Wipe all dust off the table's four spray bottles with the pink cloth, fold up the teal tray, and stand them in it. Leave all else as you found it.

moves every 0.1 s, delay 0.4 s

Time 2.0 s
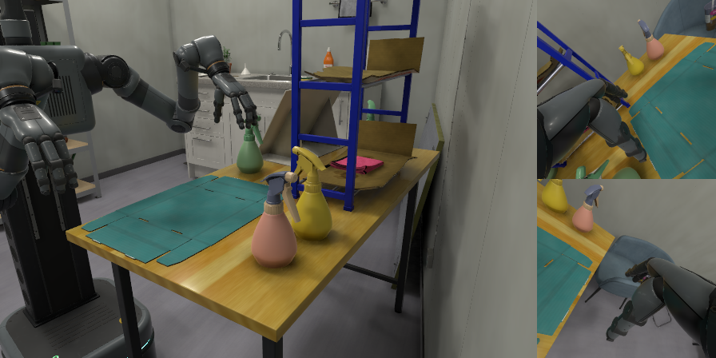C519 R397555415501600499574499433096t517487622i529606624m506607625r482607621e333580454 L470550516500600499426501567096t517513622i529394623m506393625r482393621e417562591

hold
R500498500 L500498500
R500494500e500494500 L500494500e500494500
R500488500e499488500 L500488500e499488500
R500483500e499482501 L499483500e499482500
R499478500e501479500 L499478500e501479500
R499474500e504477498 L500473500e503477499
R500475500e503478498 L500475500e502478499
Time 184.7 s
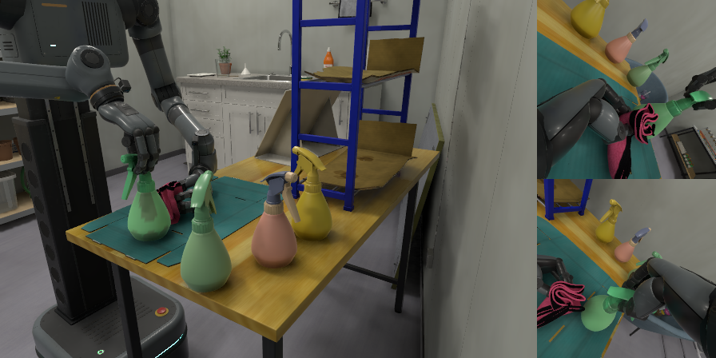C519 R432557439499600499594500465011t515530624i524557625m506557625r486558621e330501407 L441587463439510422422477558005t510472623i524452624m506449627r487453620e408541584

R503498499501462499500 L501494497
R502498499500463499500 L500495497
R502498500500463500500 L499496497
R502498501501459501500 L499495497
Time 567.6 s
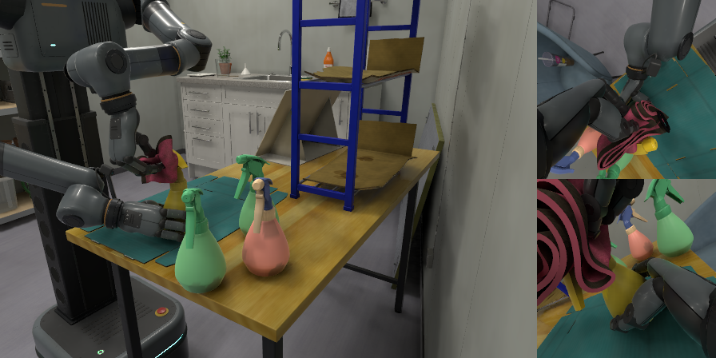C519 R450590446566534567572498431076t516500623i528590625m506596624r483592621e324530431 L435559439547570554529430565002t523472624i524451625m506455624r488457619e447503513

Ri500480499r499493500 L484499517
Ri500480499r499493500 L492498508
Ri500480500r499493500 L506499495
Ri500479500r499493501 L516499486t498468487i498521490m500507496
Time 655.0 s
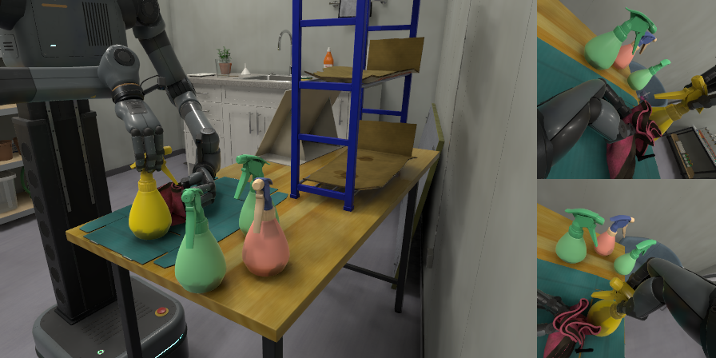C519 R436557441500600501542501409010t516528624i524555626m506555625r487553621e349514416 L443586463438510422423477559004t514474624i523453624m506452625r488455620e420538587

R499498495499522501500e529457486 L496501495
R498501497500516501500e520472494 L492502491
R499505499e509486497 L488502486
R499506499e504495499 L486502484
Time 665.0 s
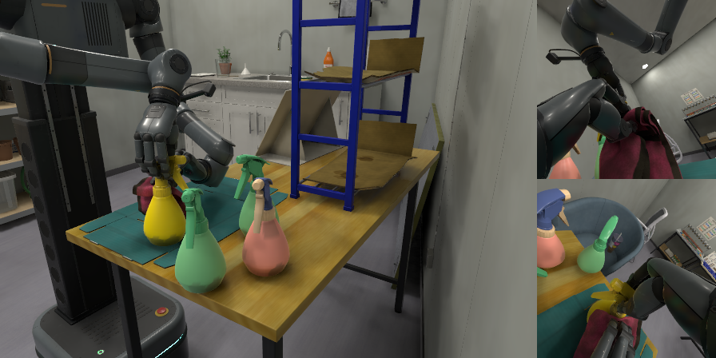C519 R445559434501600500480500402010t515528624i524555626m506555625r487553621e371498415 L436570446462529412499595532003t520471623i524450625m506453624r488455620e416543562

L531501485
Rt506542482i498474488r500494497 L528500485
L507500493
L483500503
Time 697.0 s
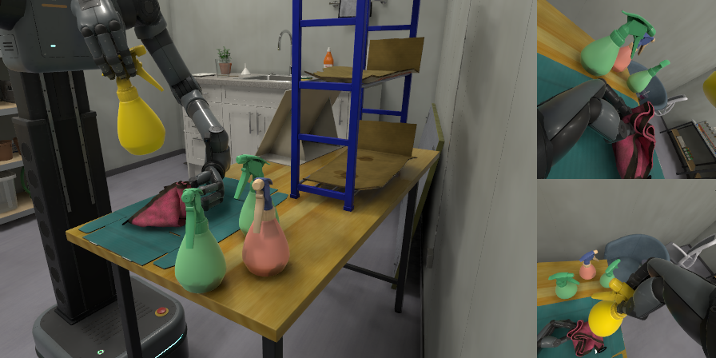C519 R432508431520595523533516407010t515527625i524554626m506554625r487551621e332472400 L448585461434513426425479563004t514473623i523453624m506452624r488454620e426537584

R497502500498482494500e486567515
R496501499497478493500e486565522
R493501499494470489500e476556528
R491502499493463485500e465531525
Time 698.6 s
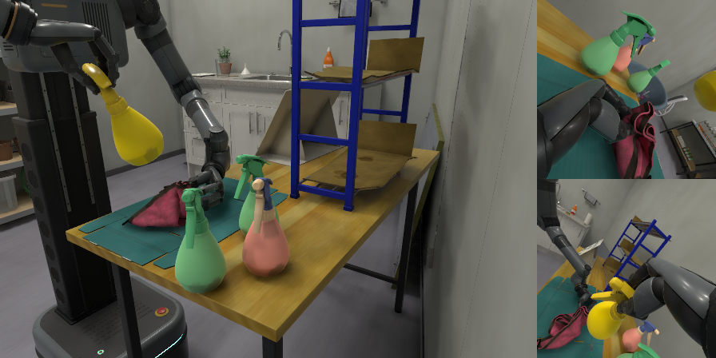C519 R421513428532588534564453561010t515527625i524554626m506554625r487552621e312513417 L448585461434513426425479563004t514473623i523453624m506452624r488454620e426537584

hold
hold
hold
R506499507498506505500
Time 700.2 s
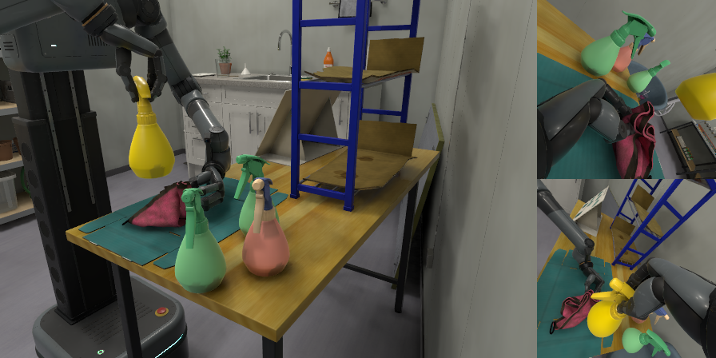C519 R437521444500600502590500543010t514528625i524554626m506555626r487552622e334503407 L448585461434513426425479563004t514473623i523453624m506452624r488454620e426537584

R500499501499500500500t507543481i498477489r501494497
hold
R499500500500495500500 L500497502
R498501499500486500500 L502492503
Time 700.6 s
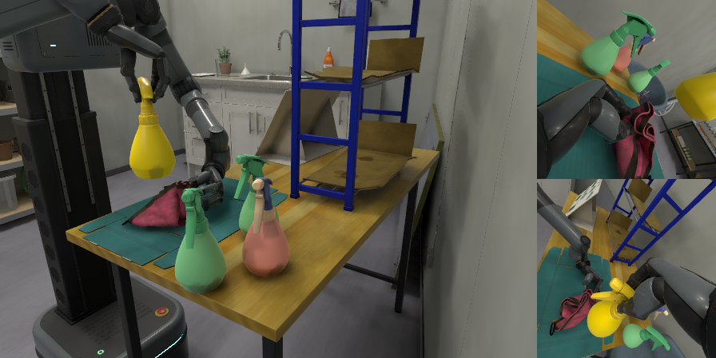C519 R437521444500600501591499542010t514528625i524554626m506555626r487552622e334503407 L448585461434513426425479563004t514473623i523453624m506452624r488454620e426537584

R496506498500475500500 L503490504
R495511497500465500500e511501501 L504489504
R495516496500459500500 L504488504
R496520496500457499500 L505484504e512490511
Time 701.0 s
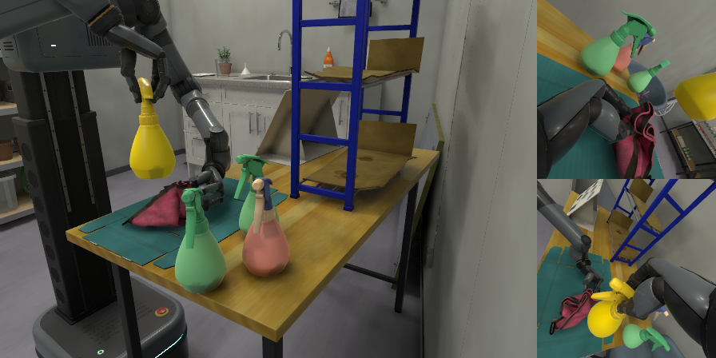C519 R437522444500600501590500544010t515528625i524554626m506555626r487552622e334503407 L448585461434513426425479563004t514473623i523453624m506452624r488454620e426536585

R496523496500457499500 L506481505
R497526495500457500500 L507480506
R498527494500458500500 L505483504500501500500
R498530495500457500500 L504487500
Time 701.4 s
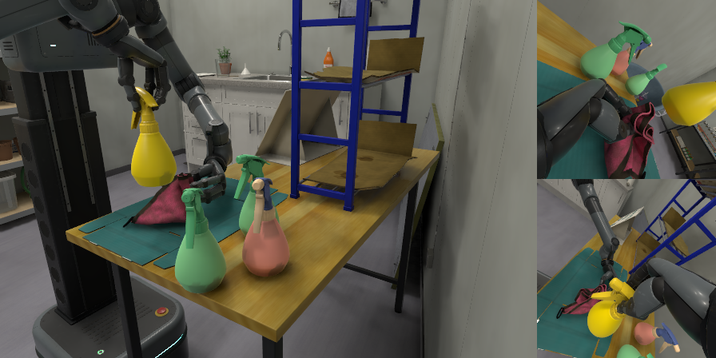C519 R435528443500600500553500585010t515528625i524554626m506555626r487552622e341503408 L450579463434513426425479563004t514473623i523453624m506452624r488454620e430533589

R499532495500457499500e533492506 L502492496500502499500
R500534495500457499500e533479502 L500496492500503499500
R500531495500463499500e531476501 L499501491500503499500
R500524496500472499500e524483503 L498505491500502498500m500505498
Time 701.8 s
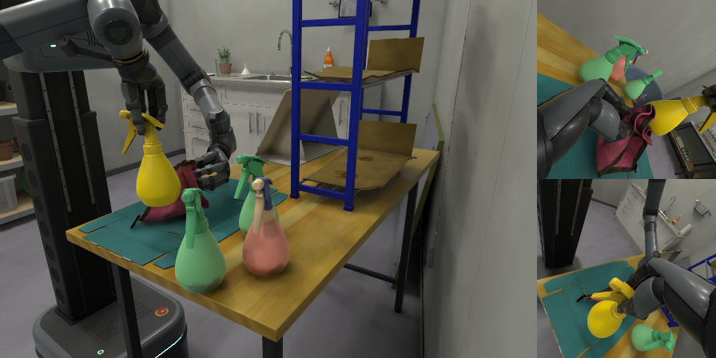C519 R433540440500600501491499600010t515528625i524554626m506555626r487552622e354504411 L452571465434513426425479563004t514473623i523453624m506452624r488454620e434528593

R499516497500483499500e513490502 L497508491500502498500
R498509497500493498500e504494499 L496513490501502499500t504480494m500506497
R494505494503498496500e492496494 L497516490501502499500t504482495m500505497
R490503489506500494500 L498516491t504478494i499511495m500506497
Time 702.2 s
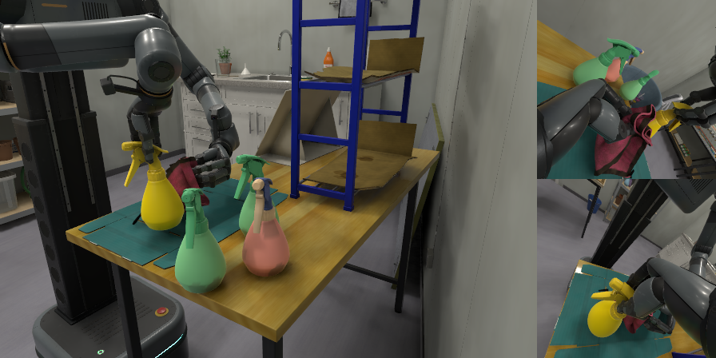C519 R434554438499600501438499578010t515528625i524554626m506555626r487552622e366496412 L453571461432514428427480566004t514473623i523453624m506452624r488454620e436529589

R484503484510501491500 L498515494500501499500t505474492i499513494m500507496r500501500
R480503479513501487500 L498513498t505471490i499515493m500508496
R476505476515501485500t508544481 L499511500t505473491i499514493
R475508474516500485500 L500512501t505477493i499511495m500507497
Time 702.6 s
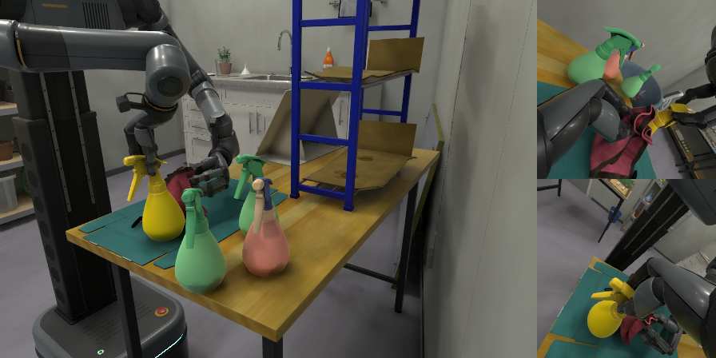C519 R432558436503600504429499571010t515528625i524554626m506555626r487552622e364495410 L451577457430516431429481568004t514473623i523453624m506453624r488454620e435533583

R478510476515500486500 L497510497t504482495i499508496m500505497r500499500
R483510481513500488500 L492506492
R488509487509500492500 L488503489
R492507493506500495500 L487503488
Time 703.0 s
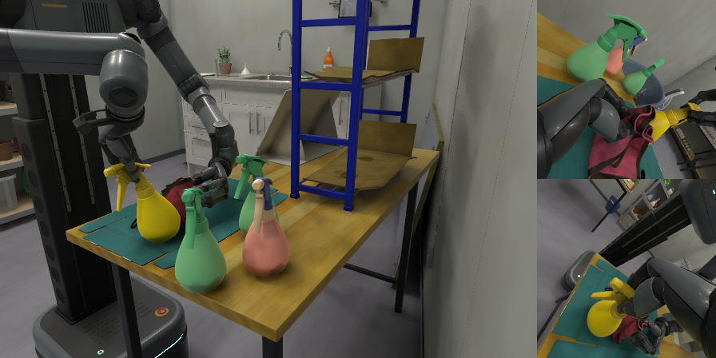C519 R424560428522595524430498571010t515528625i524554626m506555626r487552622e346497405 L451582456430516431429482568003t514473624i523453624m506453625r488455620e432535580

R496505497 L487502488
L488503488
R501501501500500500500 L489503489
R501501501 L491502491
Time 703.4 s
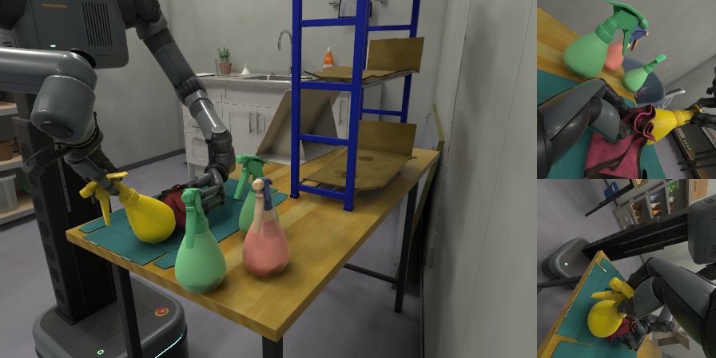C519 R418563421536585539429497571010t515528625i524555626m506555626r487551621e338499405 L447585453430517431429482568004t514473624i524452624m506452624r488454620e430537576

L494501495
Lt504478493i499512495m500506497
Lt505475492i499514494m500507497r500501500
L497500497t505471490i499515493m500508496
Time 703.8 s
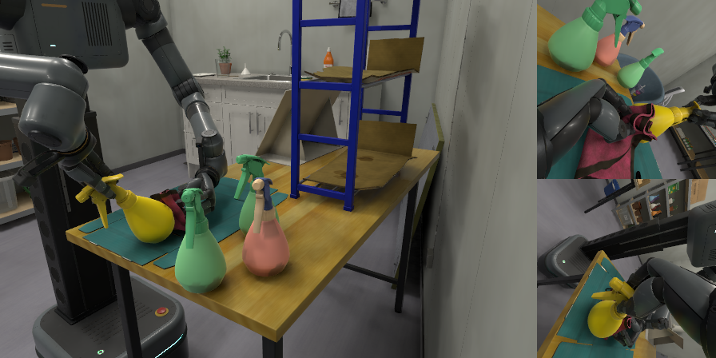C519 R417564420537584540429497571010t515528625i524555626m506555626r487551621e338499405 L442586448430517431429482568003t514473624i524452624m506453624r488454620e430538573

Lt506467487i499517491m500509495r500502499
Lt506466486
Lt506465486i499518491m500510495
L495500499500499501500t507464485i498519490
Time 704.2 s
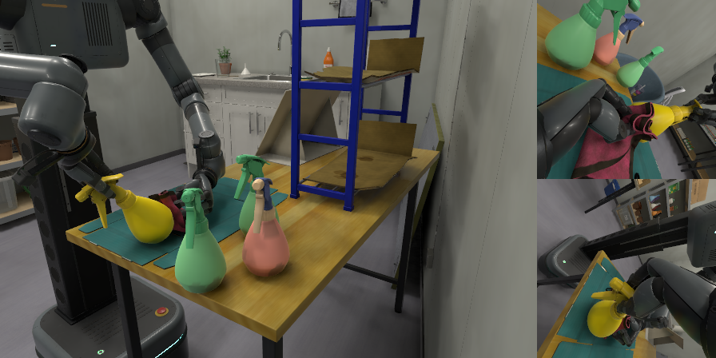C519 R417564420537584540429497571010t515528625i524554626m506555626r487551621e338499405 L442586448430517431429482568003t514473624i523454624m506453624r488455620e429538573

L493500501500497502500m500510494
L496500499500499501500
L506501493500506497500
L512501487499511494500
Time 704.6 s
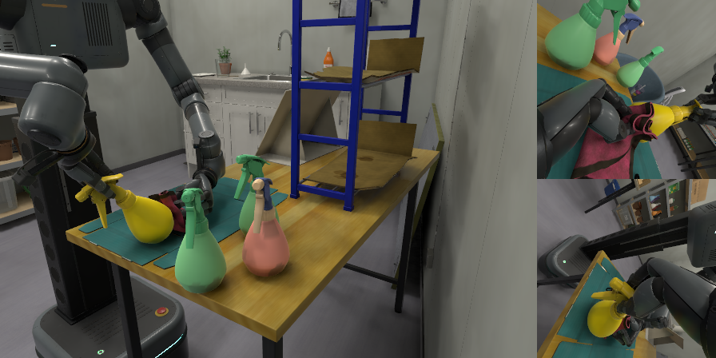C519 R417564420537584540429497571010t515528625i524554626m506555626r487551621e338499405 L442586448430517431429482568002t514472623i523454624m506453624r488456619e429538574

L514500482498513493500
L506499488499507496500
L495497500501497502500
L486497511501490506500
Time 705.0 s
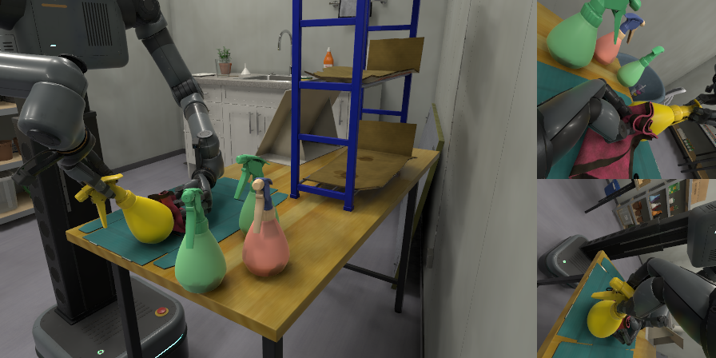C519 R417564420537584540429497571010t515528625i524555626m506554626r487551621e338499405 L442587447429517432429482569002t514472623i523454623m506453624r488456619e430538573

L481498514500488507500
Rt505543481i498475488 L489501508
R502502502 L504503497500503499500
R502502501 L514503487500510495500
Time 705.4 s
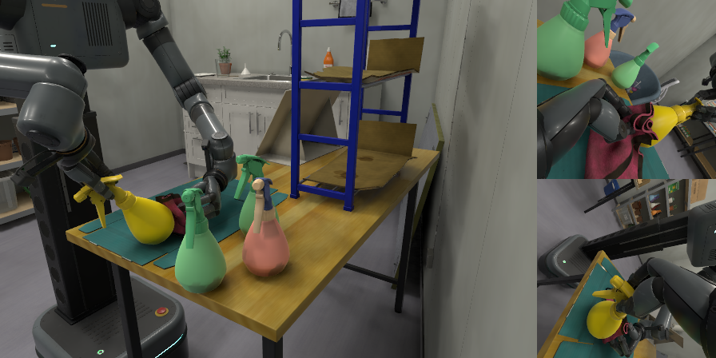C519 R417564419537584540430497571010t517528625i524556626m506554626r487550621e337499405 L445586444424521438435486574002t514472623i523454623m506453624r488456619e432537567

L514502482499512493500
L506500488
L494497502500497502500
L486497511501490506500
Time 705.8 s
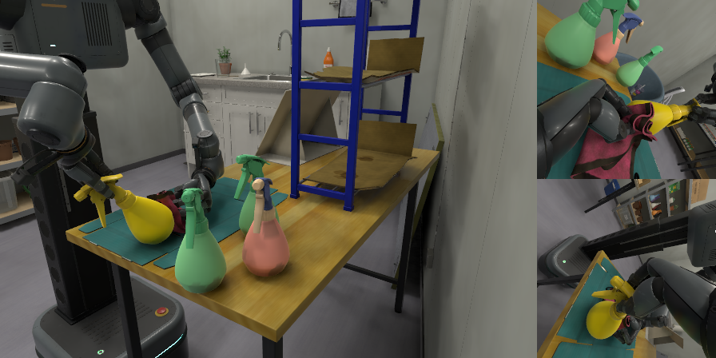C519 R417564420537584540430497571010t516528625i524556626m506554626r487550621e338499405 L442586447429517432430482569002t514472623i523454623m506453624r488456619e429538572

L482499513501488507500
L489501508
L503501497499503499500
L512500487499510495500
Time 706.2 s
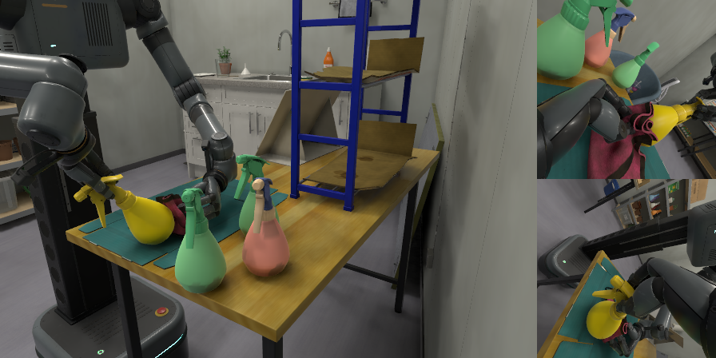C519 R417564419537584540430497571010t516528625i524556626m506554626r487550621e337499405 L445587444425520438435486574002t514472623i523454623m506453624r488456619e432538567

Rt504543481 L513499482499512493500t506467487i499517491m500509495
L506499488t507464485i498519490m500510495
L495499502500498501500
L490500508501493504500
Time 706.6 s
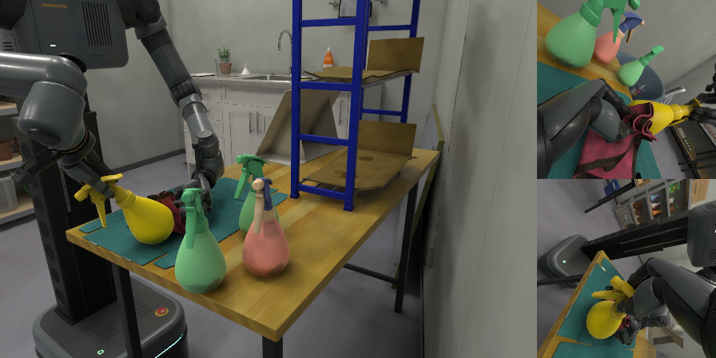C519 R417564420537584540429497571010t516528625i524556626m506554626r487551621e338499405 L442586447429517432430482569002t514472623i523454624m506453624r488456619e428538572

L492500505m500510494
hold
hold
hold
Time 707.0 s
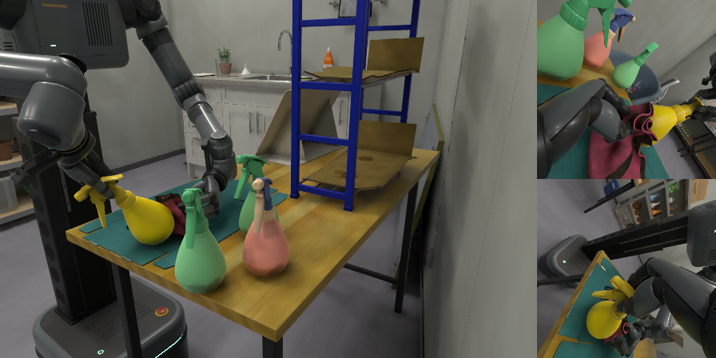C519 R417564419537584540430497571010t516528625i524555626m506554626r487550621e337499405 L445586444424521438435486575002t514472623i523454623m506453624r488456619e431538567

hold
hold
R502499503500500501500 L506496506
R503495504499500502500 L515491514
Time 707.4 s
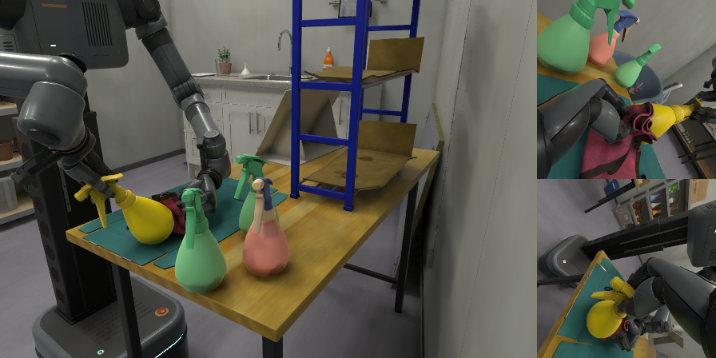C519 R417564420537584540429497571010t515528625i524555626m506555626r487551621e337499405 L444586446427519435432484572002t514472623i523454623m506453624r488456619e430538570

R506490507496500504500 L520485522500502496500t506466487i499517491m500509495
R509485510494499505500 L520479528500506491500t505472490i499514493m500508496r500499501
R513479514492499507500e517488497 L514471532500514482500t506468488i499516492m500509495
R515476517491502510500 L507467533500520474500t506465485i499518490m500510494r500501500
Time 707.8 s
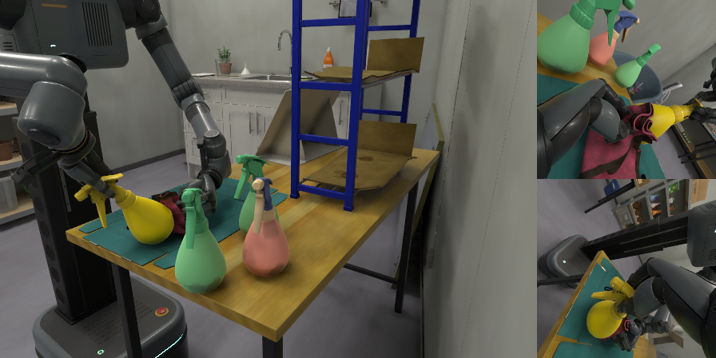C519 R417563420537584540430497571010t515528625i524555626m506555626r487552622e338499405 L444586447426519435432484572002t514472623i523454624m506453624r488456619e430538570

R514471516494514513500 L506466530501521472500t506463485i498519490e527472526
R511467515499527514500 L509465527503520474500
R509465515501534514500 L517464523505517480500t506464484
R508466516500535513500e489483494 L525464520506514485500
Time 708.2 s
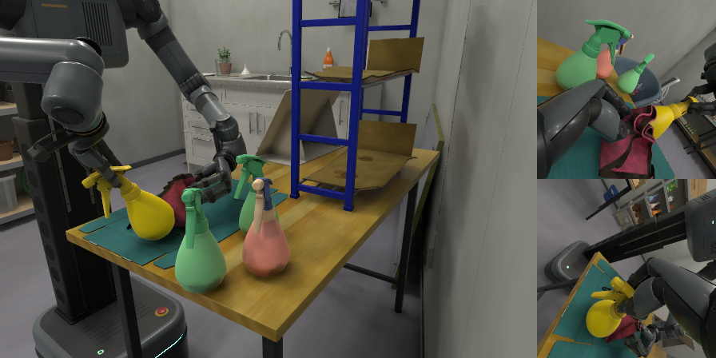C519 R421557425527591531430497571010t515528625i524555626m506555626r487552622e344494404 L452575460424535446441497581003t515472624i523453624m506453624r488456620e438530584

R510466516499536512500 L532463518508512489500
R512467516498536511500 L535464517509511491500
R512468516498536510500 L531470514507509492500
R512469516497536509500 L522479510505506494500
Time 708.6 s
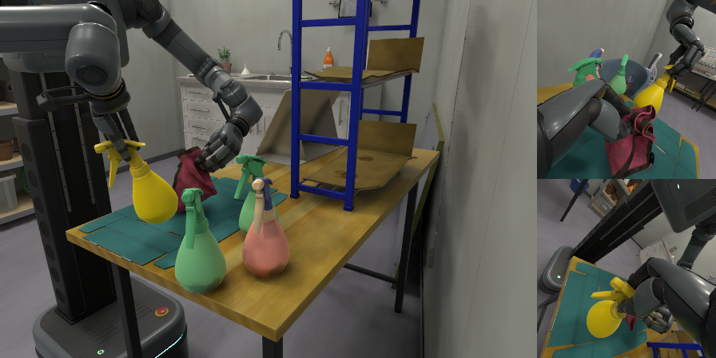C519 R426545430518596520458489590010t515528625i524555626m506555626r487552622e344491403 L456564471428561466463508592002t516472624i523453624m506453624r488457619e447520590

R513469515495537508500 L510488505503503497500t505467486i499518491m500509495
R512471514495536507500 Lt503474491i499514494m500507497r500499500
R509474510497536504500e489475498 Lt503481494i499509496m500504498r500498501
R506477505499537501500 Lt502482495i499508497
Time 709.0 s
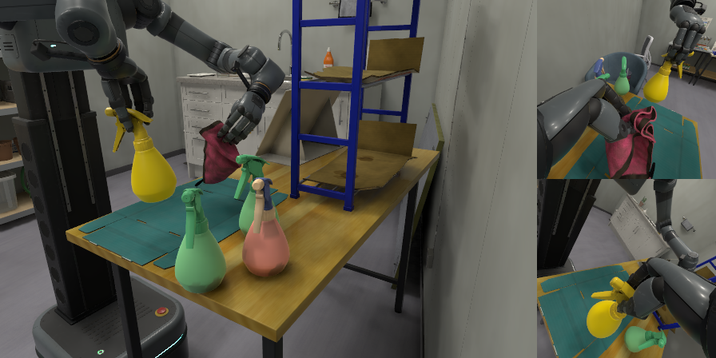C519 R430530438507599508519491598010t515528625i524555626m506555626r487552622e338481400 L471549479436575485480502598002t516472624i523453624m506454624r488457619e458507589

R504486502500537500500 L500500500
R503494502500535500500 Lr500499500
R503499502500528500500
R503499501500520499500
